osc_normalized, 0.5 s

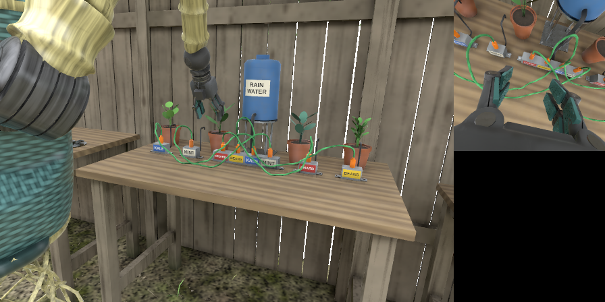R 737 1 226, 49 16 -86, 29 -96 -2, 70. Camera -117 -751 377, 76 60 -25, 62 -78 3

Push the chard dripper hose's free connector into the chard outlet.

done
